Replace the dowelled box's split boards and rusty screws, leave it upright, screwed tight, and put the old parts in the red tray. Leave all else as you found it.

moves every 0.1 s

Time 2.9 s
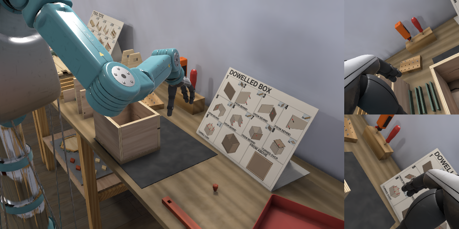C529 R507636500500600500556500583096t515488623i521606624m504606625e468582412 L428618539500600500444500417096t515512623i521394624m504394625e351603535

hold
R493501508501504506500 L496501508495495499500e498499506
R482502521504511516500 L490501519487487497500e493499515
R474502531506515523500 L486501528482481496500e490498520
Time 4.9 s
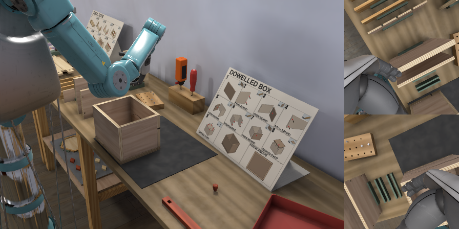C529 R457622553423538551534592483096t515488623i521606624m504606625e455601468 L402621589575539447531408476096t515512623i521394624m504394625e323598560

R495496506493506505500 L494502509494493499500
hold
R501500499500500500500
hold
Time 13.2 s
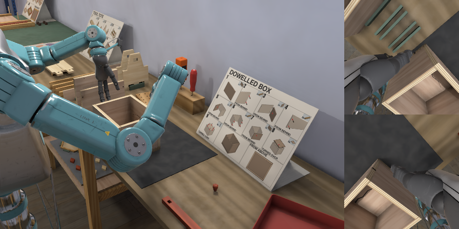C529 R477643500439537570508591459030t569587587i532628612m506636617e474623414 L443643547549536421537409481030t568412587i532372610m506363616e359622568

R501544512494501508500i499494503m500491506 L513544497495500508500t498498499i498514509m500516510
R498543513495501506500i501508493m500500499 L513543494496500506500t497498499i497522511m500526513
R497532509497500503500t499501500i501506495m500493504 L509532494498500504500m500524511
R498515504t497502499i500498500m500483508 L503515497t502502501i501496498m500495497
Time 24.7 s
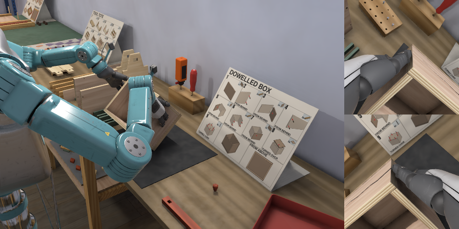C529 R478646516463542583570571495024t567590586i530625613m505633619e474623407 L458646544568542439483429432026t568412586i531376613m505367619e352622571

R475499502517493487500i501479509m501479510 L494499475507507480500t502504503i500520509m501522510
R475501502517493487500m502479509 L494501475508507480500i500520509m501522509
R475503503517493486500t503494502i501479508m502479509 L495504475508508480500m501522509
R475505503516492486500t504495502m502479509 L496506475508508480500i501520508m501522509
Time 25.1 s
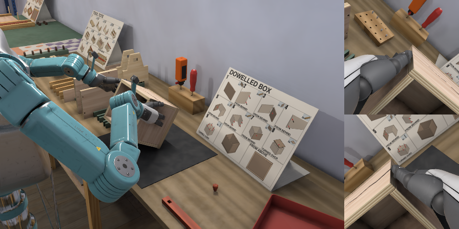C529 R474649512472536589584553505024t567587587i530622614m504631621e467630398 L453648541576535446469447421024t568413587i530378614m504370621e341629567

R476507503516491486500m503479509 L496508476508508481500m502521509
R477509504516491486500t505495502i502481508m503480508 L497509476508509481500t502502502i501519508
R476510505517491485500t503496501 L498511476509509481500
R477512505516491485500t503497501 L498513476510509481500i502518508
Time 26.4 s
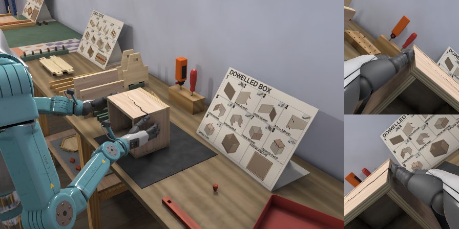C529 R468663507483516597598509516022t569588586i533621615m507629621e430651388 L447663537587516454455491411025t572415587i533379615m508371622e322650535

R489498510i499483507m500484507 L506499486i498517507m499517507
R498498502i498484507 L500499498
R507498492 L494499510t496498500
R511499487m500487506 L490499515t498498499i498514505m499514506
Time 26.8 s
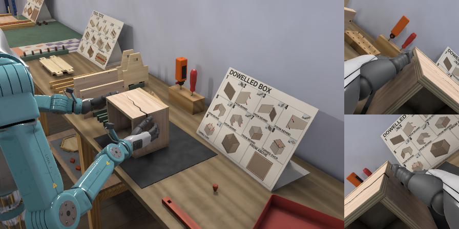C529 R470663505478515597597509520011t569588586i531610620m507619626e433649386 L445663540585515450451491413012t569414588i532391620m507382627e321649538

R511498485500495500500i499493503m500494503 L488499515499505501500i498506502m499507503
R509494487496497506500i499505499m499502499 L490495513495503506500i499494498m499496499
R506491492491498512500i500513495m499512495 L494491508491502512500i500486495m499487494
R505490498488499515500i500514494m499514494 L499490505489501515500i501486494m500486493
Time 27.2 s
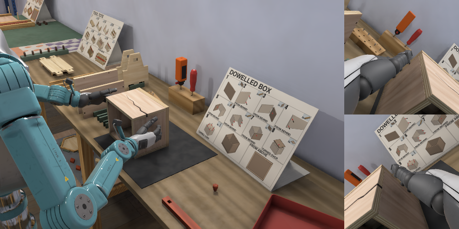C529 R473660500474520594595522522015t569588586i531615619m506622625e445641380 L441660544582519446450478416016t568413587i530385618m506378625e318640552

R505490501488499516500i500510495m499511495 L503490504489500516500m500489495
R505490503488500516500 L505490505489500516500i500496498
R506491504488500516500e537469509 L505491505488501516500i500498499m500498499e520466535
R506491505488499516500 L506491505488501516500
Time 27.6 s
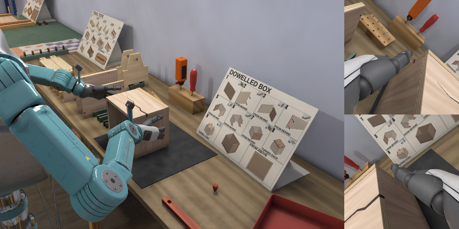C529 R475657502468528590587547516023t569588586i531622615m505630622e462628382 L443657546576528442457453422023t568413587i531379615m506370621e325627567

R508491505488499516500 L507491506489500516500
R508492505488499515500 L508491506489501516500
R509492506488500515500 L509492507488501516500
R509492507489500516500 L509492507488500516500
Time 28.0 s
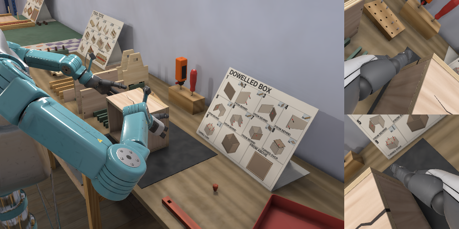C529 R478654503462535586576565508023t569588586i531622615m505630622e472619388 L446654548570534437469435431023t568413587i531378614m506370621e333617575

R509493508489500516500 L510493506489500516500
R509494508488499516500 L510494506489501516500
R510495508488499516500 L511495507488501516500
R511496508488500516500 L511496508488500516500
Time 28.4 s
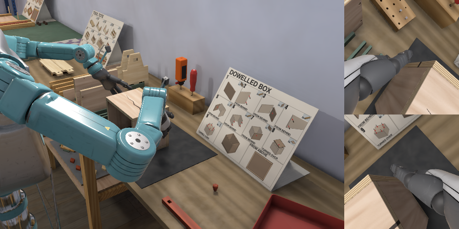C529 R483652507451538579556583494023t569588586i531622615m505630622e477614397 L450652551560538430488417445023t568413587i531378614m506370621e344612577

R512496508489500515500 L512496508489500516500
R512497509489500515500 L512497509489500516500
R512498509488500516500 L512498509489500515500
R511499511488500516500 L513500507489500515500
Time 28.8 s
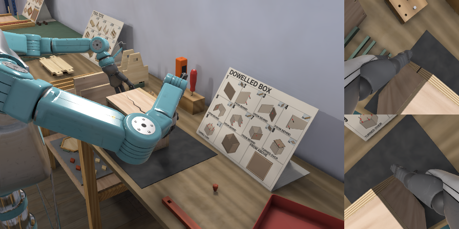C529 R487650510442539572535591479023t569588586i531622615m505630622e480612410 L455651555551538423508409460023t568413587i531378614m506370621e357610576

R510500513489500515500 L515500506489500516500
R509502514489500515500 L516501504488500516500
R508502513489500514500 L515502503489500514500
R504502508493500509500 L509502502494500509500
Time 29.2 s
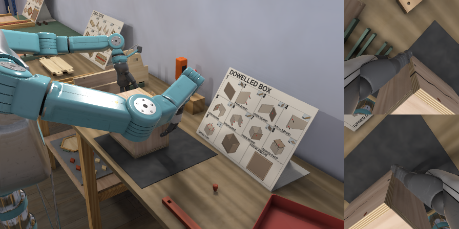C529 R490651515434536566515593466023t569588586i531622615m505630622e480608428 L461651556543535417527407475023t568413587i531378614m506370621e375607570

R501501503
hold
hold
R501500500
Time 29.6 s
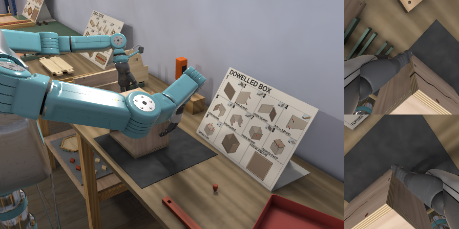C529 R490651516434536566515592465023t569588586i531622615m505630622e479608431 L461651556543536417529408475023t568413587i531378614m506370621e378606568

hold
R500500501 L501500499
R495500507 L506500492
R491500512499500500500 L510500486499500501500
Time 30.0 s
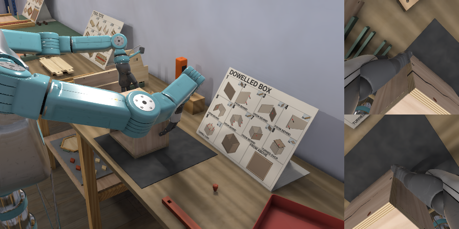C529 R489651517434536566515592465023t569588586i531622615m505630622e479608432 L463651554543536417529408475023t568413587i531378614m506370621e378606568

R491500513 L511500485
R492500512 L509500488
R494500508 L506499492
R494500507 L505500492i500502501
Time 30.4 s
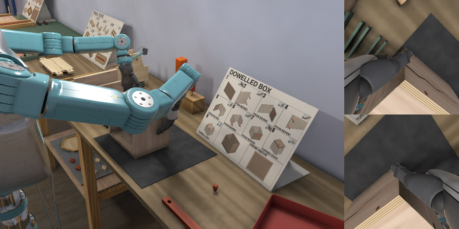C529 R487651521435538565515591462026t569588586i530625613m505633620e478607435 L465651551542537417531408474027t568413587i531375613m505366619e382606566

R494500507i501497501 L505501492i500504502m500504503
R493500508i501496502m501495502 L506500491i500505503m501505503
R493497509i501494503m501494503 L506496490m501507504
R492492508504500501500i501493504m501492504 L506491489498500496500i501507504m501508505
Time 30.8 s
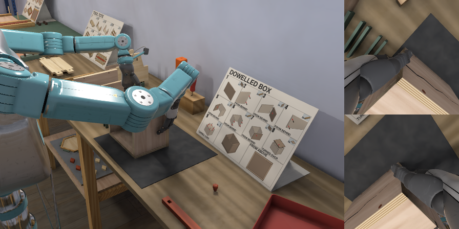C529 R486650522435540565516591461028t569588586i530627611m505636617e478607436 L466650550542539418532409473030t568413587i531372611m505364617e382605565

R489485506508499495500i501491505m501491505 L503485487502500491500i501509505m501510506
R485478503513499490500i501489506m501488507 L499479484506501485500i500512507m501513508
R481477502516499487500i500487507m501486508 L496478482508501481500i500514508m500515509
R480480502516499487500i500485508m501484509 L496480481508501480500i500515509m500517509
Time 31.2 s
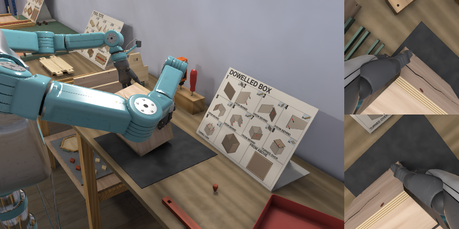C529 R484644520443543570533590471030t569588586i531629610m506638616e480608426 L464644547549543424517410460031t568413587i531371610m505362616e373606571

R481483503516498487500i500483509m501483510 L497483481507502481500i500517509m500518510
R481486502517497487500i500482510m500481511 L497486480507503481500i500518510m501520510
R479488502517497487500i500481510m500480511 L497488480507503480500i500519510m501521510
R478490502517496487500i500479510m500478511 L497490479507503479500i500520510m501522511
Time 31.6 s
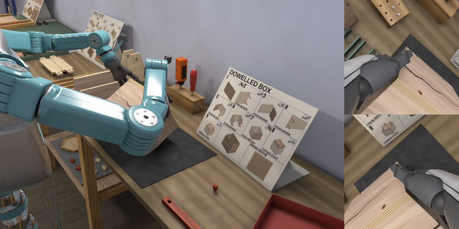C529 R480640518454545577554583484029t569588586i530628611m505636617e481609415 L461640545559544432498417444029t568413587i530373612m505365618e362607575

R478493503517496488500i500479510m501477511 L497493479507504479500i501521510m501522511
R479496504517495488500i500478511m501476511 L497495478507505480500i501521510m501523511
R478498504518494487500i501477511m501476511 L497497478506506480500i501522510m501523511
R478500504518494487500i501477511m501476511 L498500477506506479500i501522510m501524511
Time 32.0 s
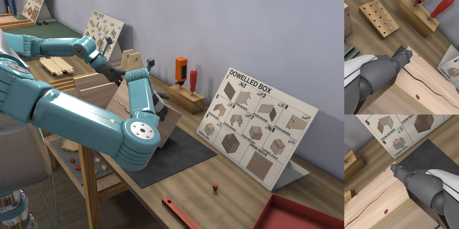C529 R478640515464542583572569497026t569588586i530625613m505633619e479613406 L457641543568542440482430431027t568413587i530375613m505367619e352611577

R477502504517493487500i501477510m501475511 L498503477507506479500i502523509m501524510
R477505505517493487500i502477510 L498504477508507479500i502523509m502525510
R478508505517492487500i502477509m502476510 L499506477508508480500i502523509
R478510505517492487500i502477509 L499509477507508480500i502522509m502523509
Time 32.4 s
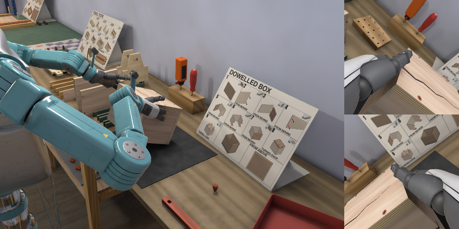C529 R475645513473536589586550506023t569588586i530622614m505630621e474621398 L455644541577536447468449420024t568413587i530378614m505370621e344619574

R478511506517491487500 L500512477508509479500m502523509
R478513507517491486500 L500514478509509479500
R479516507517491485500i503478508 L501515478509509480500i503521508
R480518507516490485500 L502518479509509480500
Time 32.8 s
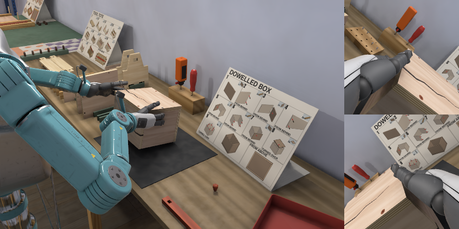C529 R473652511480526594595527512022t569588586i530621615m505629622e463633392 L452652540584526452459472413023t568413587i530379615m505371621e334631565

R481523508516490485500m503478509 L503522479509510480500m503521509
R482526509515490486500m503479508 L503525479509510482500
R482520509510490491500i503479508 L503519480506510488500i503520508m503520509
R484508510m503480508 L504508481
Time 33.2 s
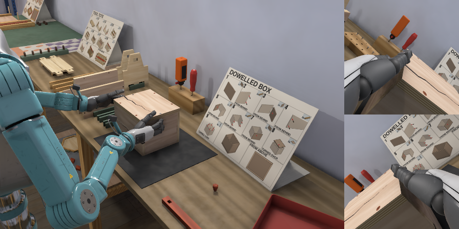C529 R473661510483518597598509516021t569588586i532621615m506628622e444646390 L451661540587517454455490411023t568413587i532379615m506371622e327645548

Ri501480508 Lm502520508
Rm501482507 L507500483m501520508
R485499511i499481508
Rm500483507 L507499482i499519508m500519508
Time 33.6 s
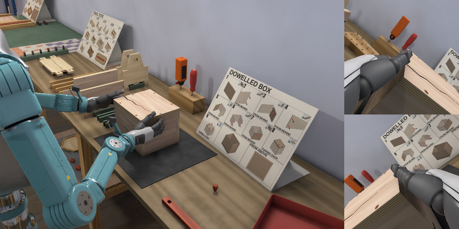C529 R473661510483517597598509515021t569588586i533621615m508628622e442647390 L451661540587517454455491411022t568413587i534379615m508372622e327646546

Ri498481508m499483507 Li498519508m499518507
R487499509502488501500m499484507 L505498485499512497500
R490498504503483502500i498481507m499484507 L502498490498517496500i497519507
R495498499504482502500i498481507m499484507 L499498496498518497500m499517507
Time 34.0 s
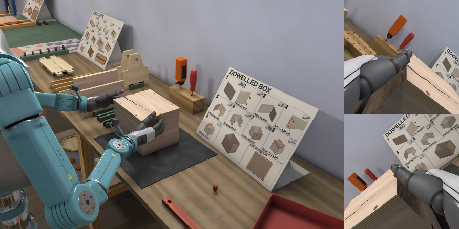C529 R473661509476515596597509523020t569588586i533620616m507628622e444645388 L450661541584515448449491414021t568413587i532381616m506373622e326646547

R499499495i497482507m499485507e510492493 L496498501m499516507
R501491494498490505500e525480491 L496490502495510503500i498515506e500478529
R501478495490493514500i498490504m499490504e555454489 L496478502489508513500i498510504m500510504e505455553
R503469495484495520500i499495502m500494502e572432493 L496469504486506521500i499504502m501506502e511435566
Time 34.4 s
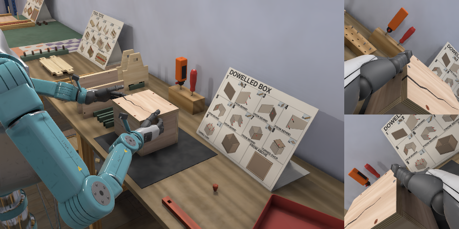C529 R475655506467518593593524528010t569588586i529608621m505619627e454637384 L448655543578518440445476420011t568413587i529392621m505381627e325636559

R506459493483496520500i501500500m501498501 L495459508487505522500i501500500m501502501
R511449491485497517500i501504498m501502499 L495448512488504519500i501496498m501498500
R522455481484497508500i501511495m500509496 L496455507492503515500i501489496m500491496
R536473470482497497500i501512495m500511495 L499472497497504510500i501488495m500489495
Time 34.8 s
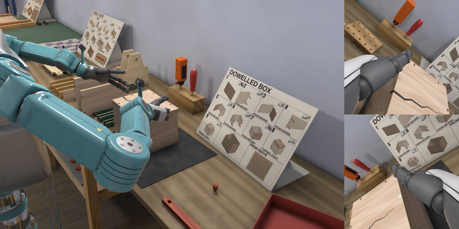C529 R482638500461532586586546522015t569588586i531614618m506622625e475608382 L446638546571527434451452427016t568413587i531386618m506378625e330609578

R546485464480497491500i500510496m500509495 L502484490499505506500i500490495m500490495
R548488464480497489500m500505497 L504487488500505505500i500495497
R547489465481497489500i500502499 L505488488500505504500
R546490465481497489500i500501499 L505488488500505505500
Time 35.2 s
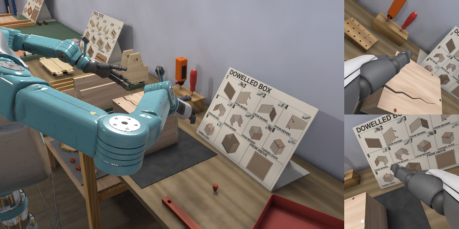C529 R502635484465560572592537514022t569588586i531621615m506629621e476593376 L447633541564531430449448431023t568413587i531379615m506370622e335604580

R546490465480497489500m500501500 L505489487499505505500
R546489465480497489500 L505490487499505505500
R546490466481498489500e503487503 L505492487500505506500
R546490466481498489500 L506493486500505506500
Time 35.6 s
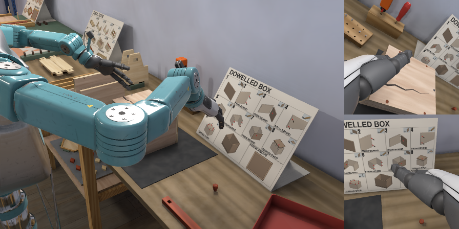C529 R521631468474582551596526508023t569588586i531622614m506630621e477588376 L449629535556536425449444435023t568413587i531379615m506370622e341601581

R547491466480498489500 L506494485499505506500
R546491466480498489500 L506495485499505506500e517492501
R546491466481498488500 L506496485499505506500
R546491466481498488500 L506496485500505506500
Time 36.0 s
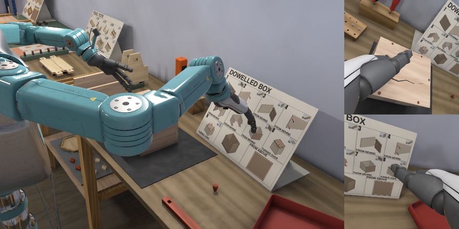C529 R541628453487596525599512506023t569588586i531622614m506630621e479585380 L451628529547539421450438439023t568413587i531379615m506370622e349598581

R546492466481498489500 L506497485500505506500
R545492467481498489500 L506498485499505506500
R532495476486498491500 L504499489499504505500
R515498489493499495500 L502500495
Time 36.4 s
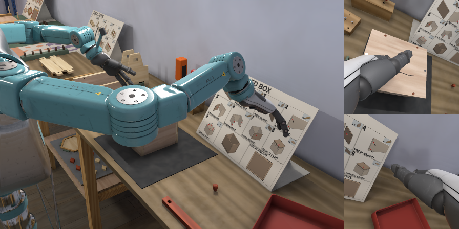C529 R557625440499600502600501507023t569588586i531622614m506630621e481583385 L453627523539542418451434443023t568413587i531379615m506370621e356597580

hold
hold
hold
hold
hold
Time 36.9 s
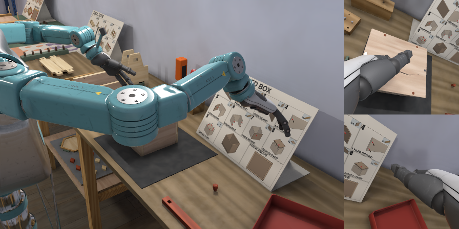C529 R558626440500600502600500507023t569588586i531622614m506630621e482583386 L453627523539542418451434443023t568413587i531379615m506370621e356597580

Lt503504503i499501501
Lt506528518i496505504m500505501
Lt490561534i493511507m499511503
Lt455586534i492514509m499519504
Lt448573521i494511506
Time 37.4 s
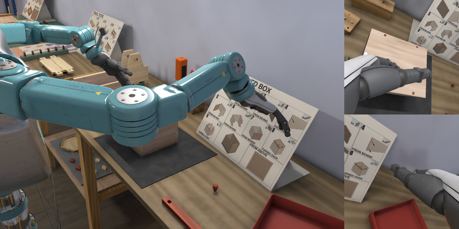C529 R558626440500600502600500507023t569588586i531622614m506630621e482583386 L453627523539542418451434443065t562465619i524388621m505381624e356597580

Lt458545505m499512501
Lt481521497
Lt489509498
hold
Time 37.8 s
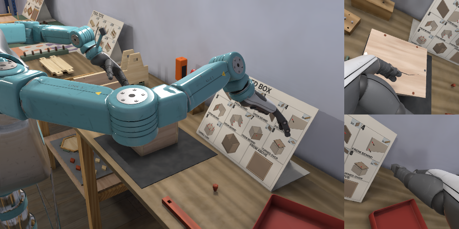C529 R558626440500600502600500507023t569588586i531622614m506630621e482583386 L453627523539542418451434443096t520511624i521394624m504393625e356597580

Rt502495503i499499501m500499500 Lm500501500
Rt505472518i496495505m500495502
Rt490439535i493489508m499487504
Rt456414534i492485508m499482503
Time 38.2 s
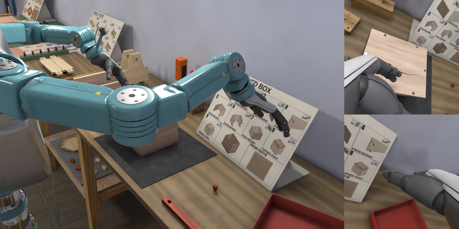C529 R558626440500600502600500507042t573564603i527618618m505625623e482583386 L453627523539542418451434443096t515512623i521394624m504394625e356597580

Rt444425521m499482502
Rt454455505i497493503
Rt478479497i499498501
Rt492492497
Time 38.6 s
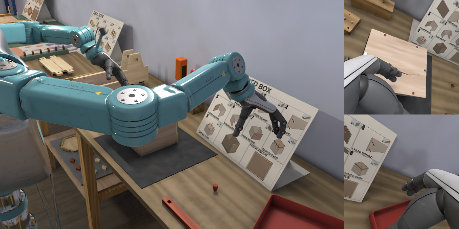C529 R558626440500600502600500507096t518492624i521606624m504607625e482583386 L453627523539542418451434443096t515512623i521394624m504394625e356597580

Rt497496499
B502503504
B505509514
B510516527
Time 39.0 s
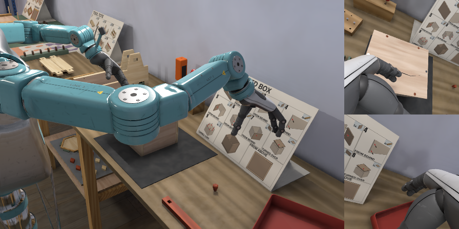C529 R558626445499600502600500509096t515488623i521606624m504607625e483583389 L452627526540542419452434442096t515512623i521394624m504394625e354597582

B514524540
B517532551
B520538559
B522542566
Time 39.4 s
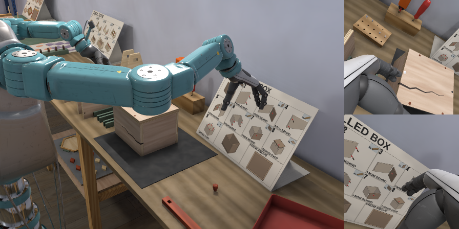C529 R554626488499600502597500524096t515488623i521606624m504607625e488583422 L438627553552542426461434436096t515512623i521394624m504394625e333597593

B524544571
B525546575
B525547575
B524546573
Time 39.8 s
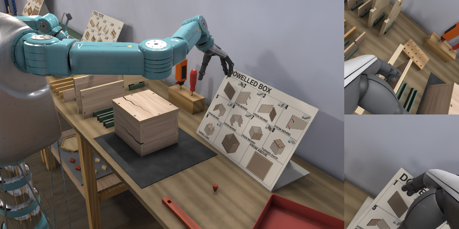C529 R537626552499600501589501545096t515488623i521606624m504607625e488583473 L409627589567542439477434429096t515512623i521394624m504394625e298597605

B522543569
B520539563
B518534554
B515527544
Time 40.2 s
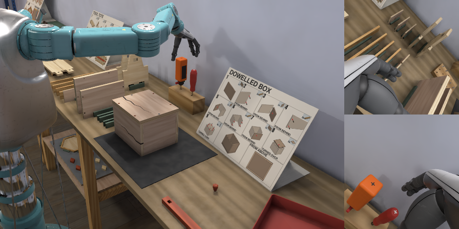C529 R511625603499600501579500561096t515488623i521606624m504607625e478583515 L378627615578542453491434426096t515512623i521394624m504394625e266597608

B512520533
B507513521
B503505509
hold
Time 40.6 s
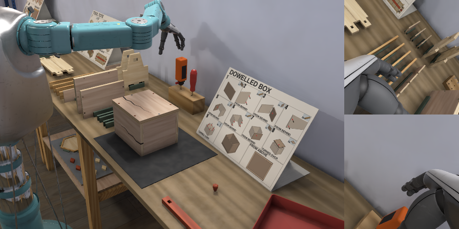C529 R499625620499600501575500567096t515488623i521606624m504607625e472583530 L365627622581542459496434425096t515512623i521394624m504394625e254597608

hold
hold
hold
hold
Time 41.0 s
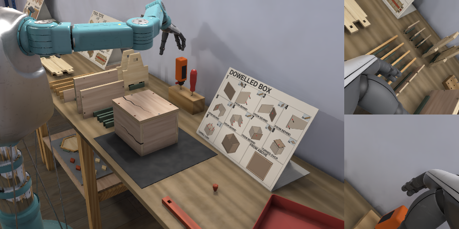C529 R500625619499600501575500566096t515488623i521606624m504607625e473583530 L366627622581542459496434425096t515512623i521394624m504394625e255597608

hold
hold
R517507497499508499500t500510501i500495501m500494500
R533516494499515499500i500489501m500488500
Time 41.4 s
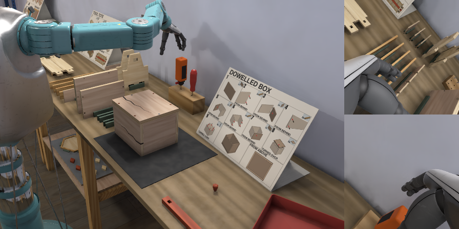C529 R502626619499600501577500563096t515490623i521605625m504606625e472583530 L366627622581542459496434425096t515512623i521394624m504394625e255597608

R531529494499513499500i500488501m500488500
R519539496500508499500t500506500i500495500m500495500
R508545498t500505500i500496500m500495500
R502543499t500512501i500494501
